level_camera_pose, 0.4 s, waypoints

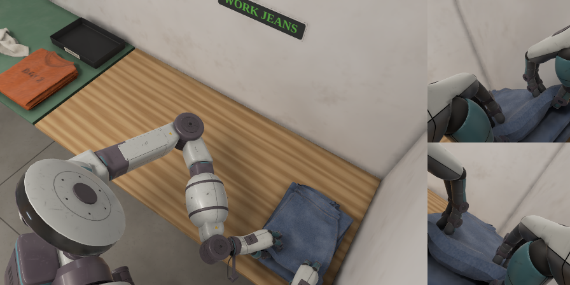R 373 1246 341, 33 87 38, 53 -50 69, 25, tips 20 35 153, 30 80 154, 6 81 154. L 268 1247 424, 55 84 4, -74 51 -45, 23, tips 23 -36 153, 30 -79 154, 6 -79 154. Base. Camera 1348, 4 81 58, 100 -4 0
R593811335533587538553450569025t500500500i500500500m500500500 L567812356555584504426551455023t500500500i500500500m500500500 B500500500

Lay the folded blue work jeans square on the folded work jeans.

R592810333532588535554453570034t501496500i500504500m500503500 L565810354551586503424547454033t499505500i500494500m500494500
